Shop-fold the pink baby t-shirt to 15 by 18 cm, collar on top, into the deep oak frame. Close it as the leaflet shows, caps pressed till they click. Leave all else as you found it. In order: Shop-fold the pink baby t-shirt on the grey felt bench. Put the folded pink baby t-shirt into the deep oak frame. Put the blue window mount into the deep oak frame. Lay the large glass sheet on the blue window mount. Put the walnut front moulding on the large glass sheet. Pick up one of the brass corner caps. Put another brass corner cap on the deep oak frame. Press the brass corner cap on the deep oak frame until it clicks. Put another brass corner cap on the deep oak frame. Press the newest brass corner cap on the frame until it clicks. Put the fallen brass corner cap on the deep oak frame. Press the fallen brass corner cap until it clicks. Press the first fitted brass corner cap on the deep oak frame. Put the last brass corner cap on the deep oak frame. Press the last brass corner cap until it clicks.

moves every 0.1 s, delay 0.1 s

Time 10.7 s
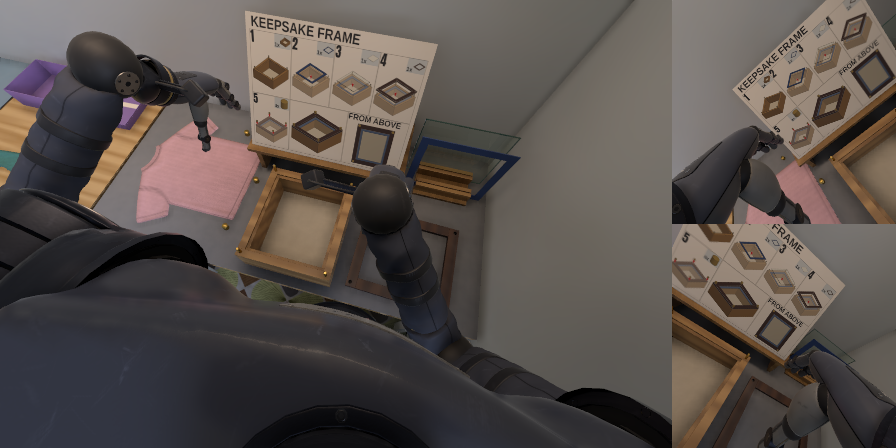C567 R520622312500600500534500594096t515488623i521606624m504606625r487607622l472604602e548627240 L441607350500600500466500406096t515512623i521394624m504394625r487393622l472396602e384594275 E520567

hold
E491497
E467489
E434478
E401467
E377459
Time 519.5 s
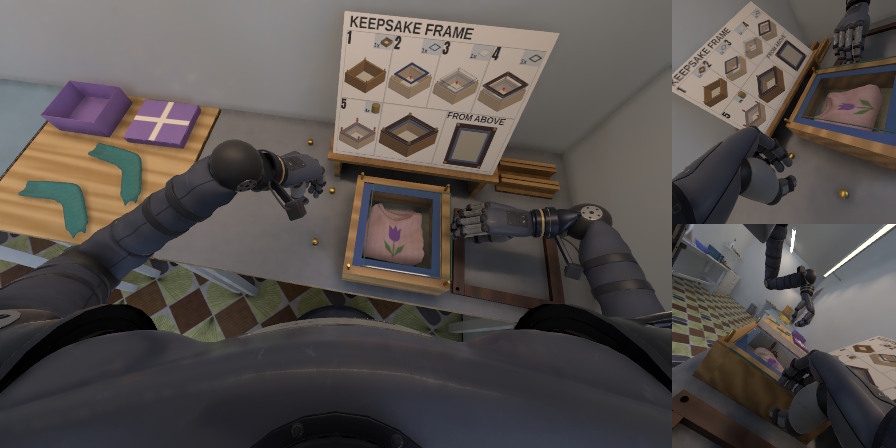C566 R576651306454588508413453515030t515524624i520569624m504569625r488570622l473572609e614606226 L486629322500600500429500429012t515467625i521440626m504440625r487439621l473437609e400607274 E500566

R494500501i501502501
R493500501
R494500501
R496500500i500501501
R497500500
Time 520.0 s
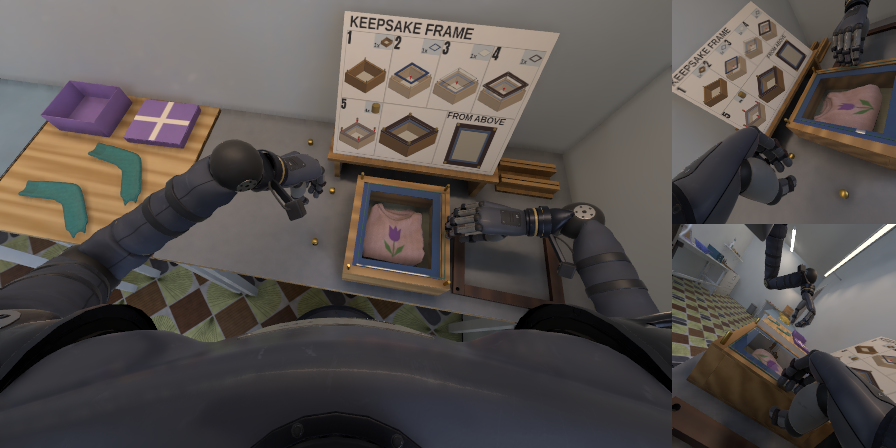C566 R573651307454588508413453515030t515524624i521570625m504569625r488570622l473572609e614607226 L486629322500600500429500429012t515467625i521440626m504440625r487439621l473437609e400607274 E500566

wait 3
R499500500
Ri500501500
R498500500
R497500500
R497500500
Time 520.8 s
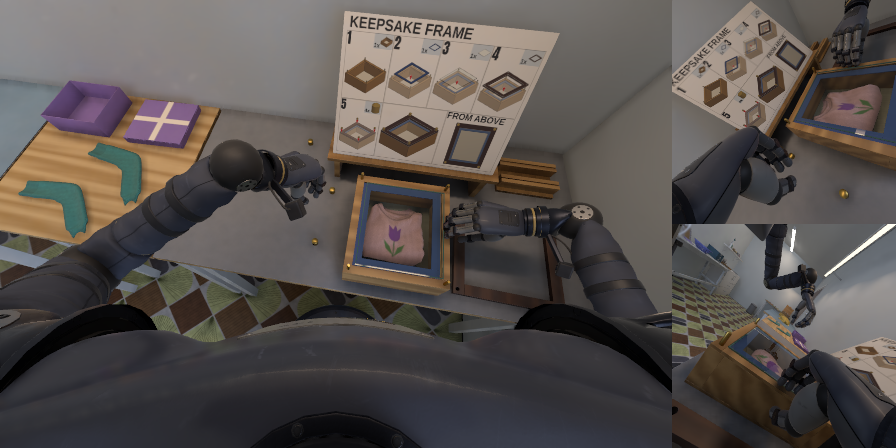C566 R572650307454588508413453515030t515524624i521569626m504569625r488570622l473572609e613607226 L486629322500600500429500429012t515467625i521440626m504440625r487439621l473437609e400607274 E500566

R497500500i500502500
hold
R498501500
hold
R499500500
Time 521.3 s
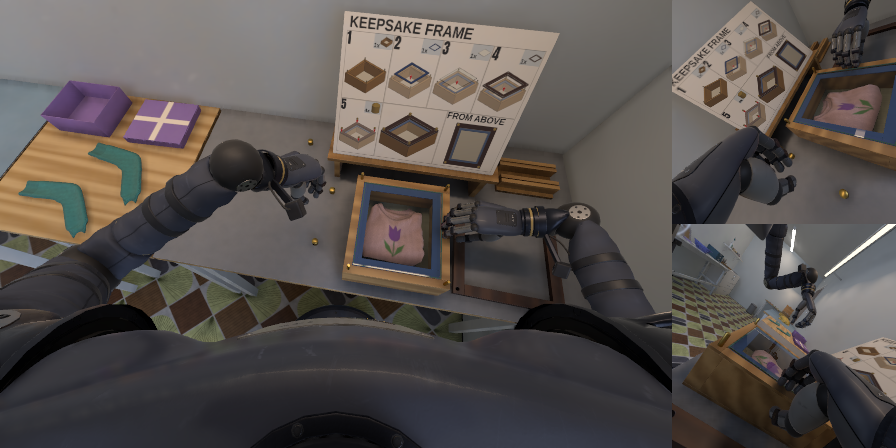C566 R571651307454588508413453515030t515524624i521569625m504569625r488570622l473572609e613607226 L486629322500600500429500429012t515467625i521440626m504440625r487439621l473437609e400607274 E500566

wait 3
R499500500
R499500500500499500500i501502500
R499500501
R500500501500499500500i500499500
R500500501500499500500
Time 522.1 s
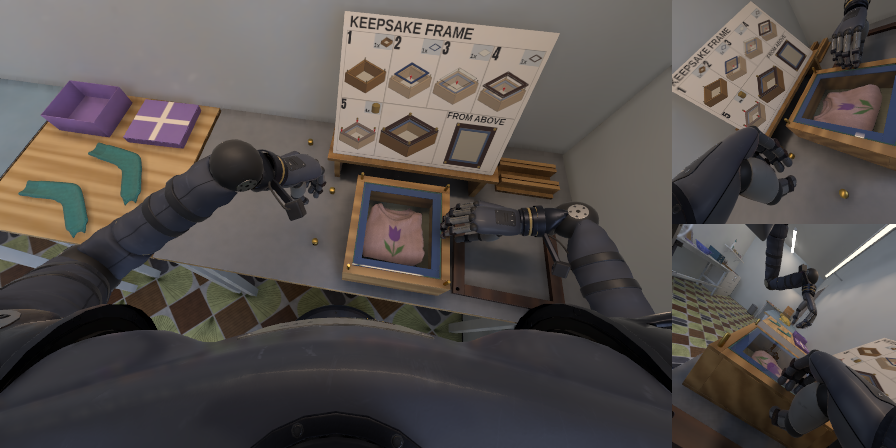C566 R571651307454588508413453514031t515524624i522571625m504569625r488570622l473572609e613607227 L486629322500600500429500429012t515467625i521440626m504440625r487439621l473437609e400607274 E500566

R500500500500499500500
hold
hold
R504496500500500499500t500495500i500504500m500505500r500505500l500505500
R509492498499501498500t500493500i500507500m500510500r500508500l500508500
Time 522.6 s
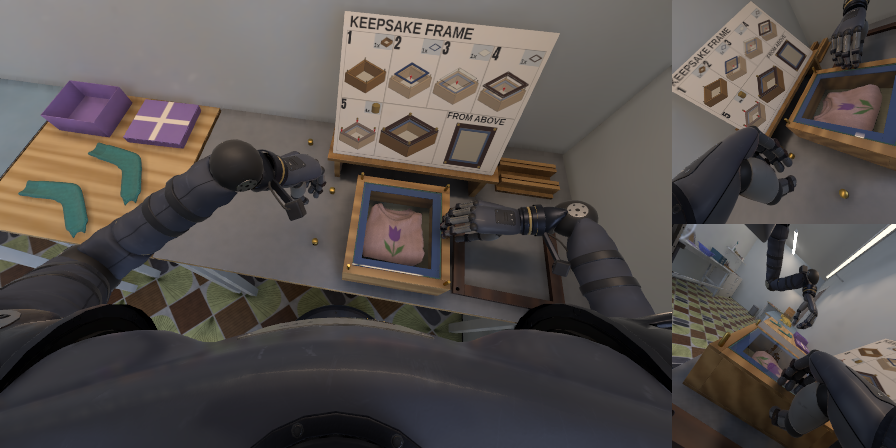C566 R571651307453588507413453513030t515524624i521570626m504569625r488570622l473572609e613607227 L486629322500600500429500429012t515467625i521440626m504440625r487439621l473437609e400607274 E500566

R514490496499503498500m500508500
R516490494499505497500t500496500i500504500m500503500l500503500e509487488
R517492491499508496500e508486482
R516496489498511496500
R514498488498512496500
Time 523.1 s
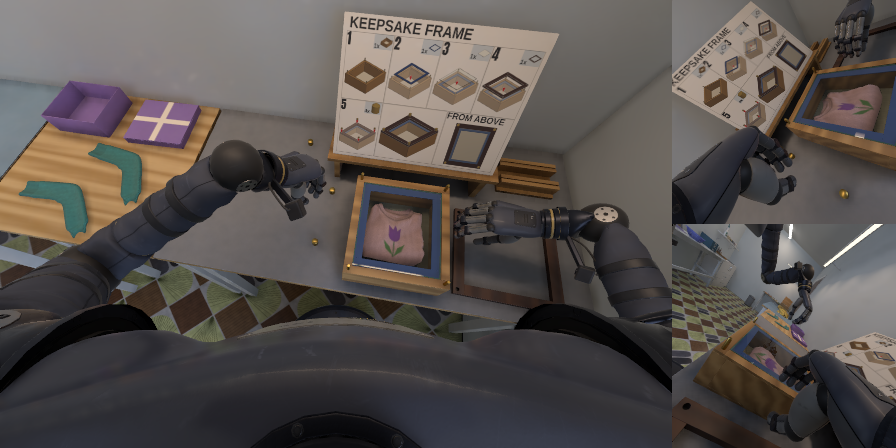C566 R579646304460591510412458523045t515517624i521577626m504577625r488578622l473579609e617602222 L486629322500600500429500429012t515467625i521440626m504440625r487439621l473437609e400607274 E500566

R513499487498513496500
R514500487497513496500
R513500487497513496500
R512501488498513496500
R511502489498513497500
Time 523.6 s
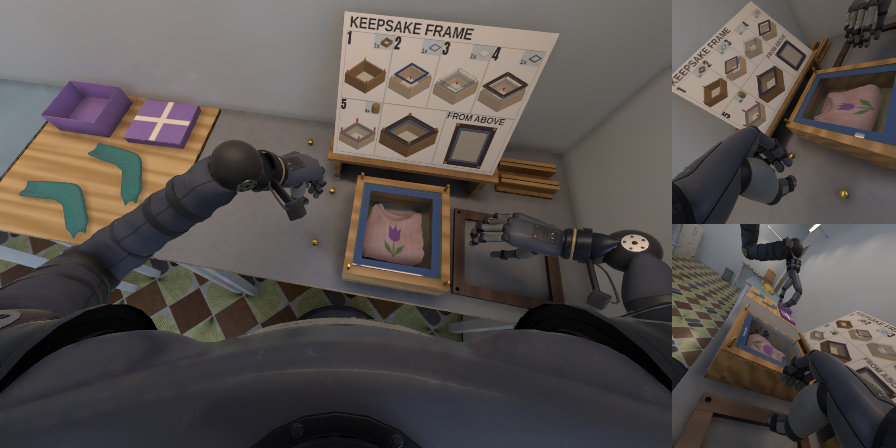C566 R587646297469594514417466545045t515517624i521577626m504577625r488578622l473579609e615598207 L486629322500600500429500429012t515467625i521440626m504440625r487439621l473437609e400608274 E500566

R510503489497513497500
R508503489496514497500
R508504490497514497500
R507504490497513498500
R507505490497513498500
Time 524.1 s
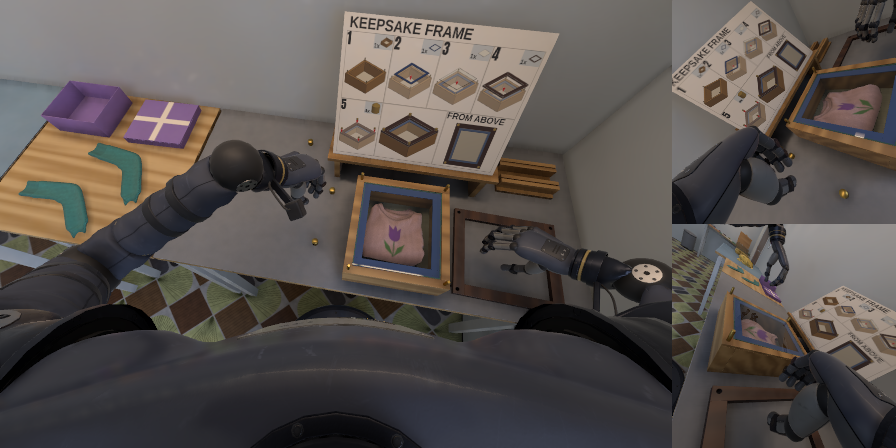C566 R592648292478596515430473566045t515517624i521577626m504577625r488578622l473579609e610595195 L486629322500600500429500429012t515467625i521440626m504440625r487439621l473437609e400608274 E500566

R508506490497513498500e491493483
R509504490497513497500e491493484
R511501490497513497500e484500485
R511501490497513497500e477506485
R510502489497513497500
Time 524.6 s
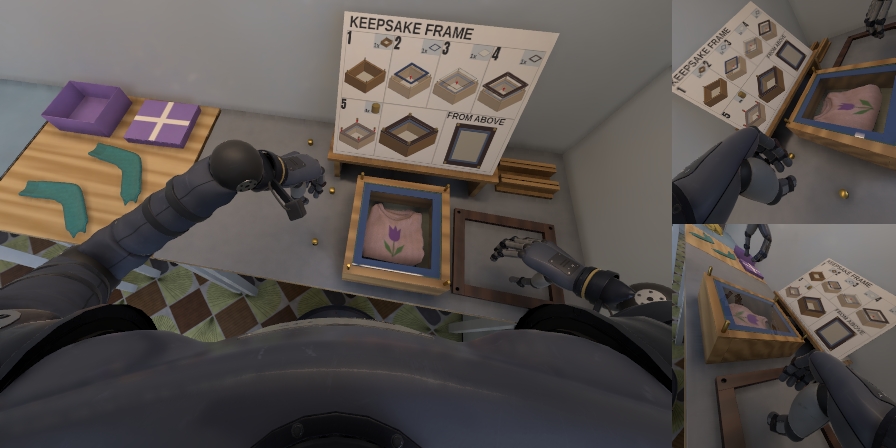C566 R598650286486598514448480583045t515517624i521577626m504577625r488578622l473579609e603593186 L486629322500600500429500429012t515467625i521440626m504440625r487439621l473437609e400608274 E500566

R509503489497513497500e489493486
R509504489497514497500e491491486
R508504490497514497500
R507504491497514498500
R506505491497513498500
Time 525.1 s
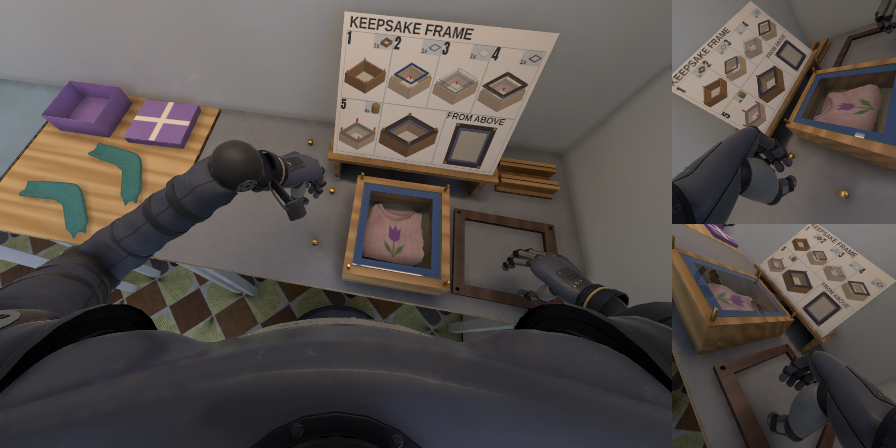C566 R603652280494599511470488595045t515517624i521577626m504577625r488578622l473579609e595591179 L486629322500600500429500429012t515467625i521440626m504440625r487439621l473437609e400608274 E500566

R505507491497513498500
R504508492496514499500
R504508492497514499500
R505509492497514499500
R504510492497513499500
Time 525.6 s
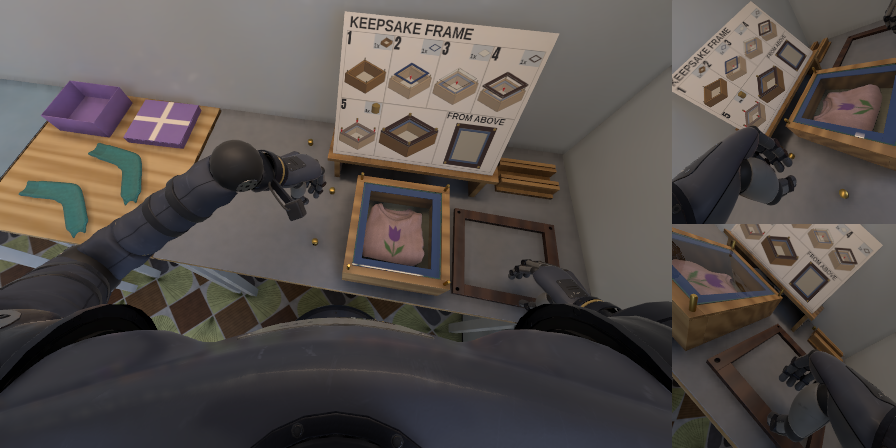C566 R606656276499600506495494600045t515517624i521577626m504577625r488578622l473579609e585594176 L486629322500600500429500429012t515467625i521440626m504440625r487439621l473437609e400608274 E500566

R502512494498510499500
R501514496499508499500
R501513498499505500500
R500510499500503500500
R500506500
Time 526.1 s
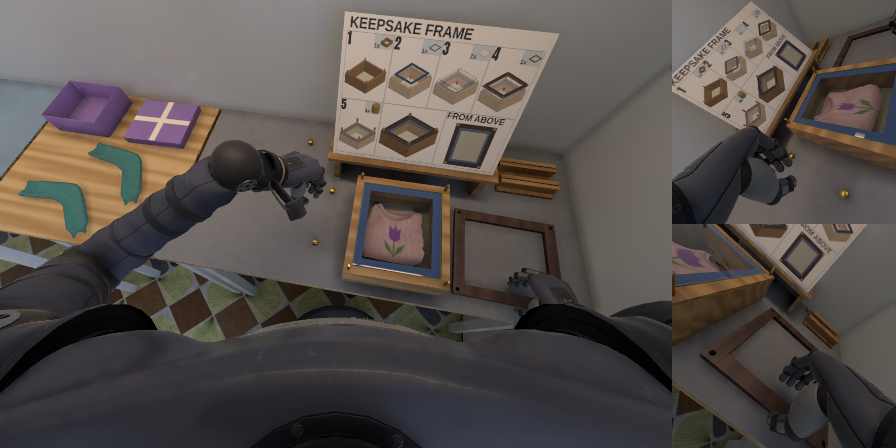C566 R607662273500600503510497599045t515517624i521577626m504577625r488578622l473579609e576599176 L486629322500600500429500429012t515467625i521440626m504440625r487439621l473437609e400608274 E500566

hold
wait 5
R501500500
hold
hold
hold
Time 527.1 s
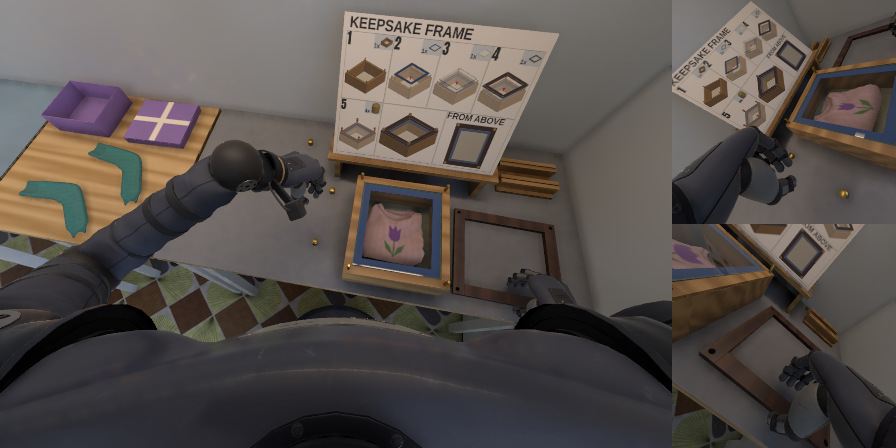C566 R607663273501600504511496599045t515517624i521577626m504577625r488578622l473579609e575600176 L486629322500600500429500429012t515467625i521440626m504440625r487439621l473437609e400608274 E500566

R500502501499500500500t500503500i500499500r500497500l500498500
R499505501t500508500i500496500m500499500
R499507500499500500500t500503500i500499500m500499500l500498500
R500507500499500500500t500507499i500496499m500497500
R500507500499500500500t500497500i500500499m500498500
R500507500499500500500i499500500
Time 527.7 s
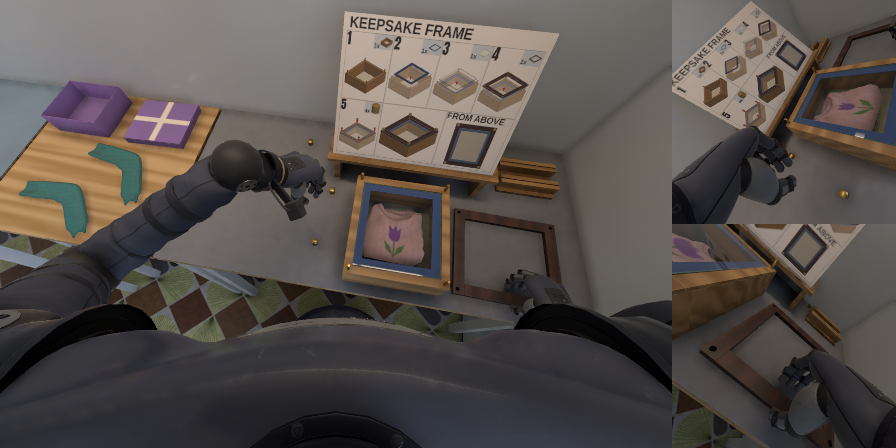C566 R607666273501600502511498599038t515522624i521574625m504576625r488575622l473577609e575601177 L486629322500600500429500429012t515467625i521440626m504440625r487439621l473437609e400608274 E500566

R500507500499500500500i500501501
R500506501499500500500
R500504501
hold
hold
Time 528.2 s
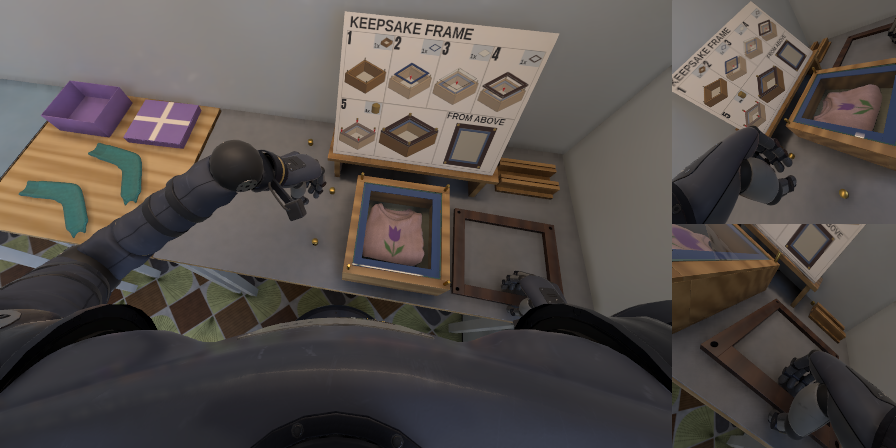C566 R607669274500600501511499599040t515519624i521574626m504574625r488575622l473577609e575602179 L486629322500600500429500429012t515467625i521440626m504440625r487439621l473437609e400607274 E500566

Rt500504500i500495499m500496500r500495500l500497500
Rt500512500i500487499m500489500r500487500l500489500
Ri500487500m500489500r500487500l500489500
Rt500512500i500489500m500488500r500488499l500489500
Rt501504499i500498499m500501500r500497499l500495500
Rt502517495i499493497m500499499r500498499
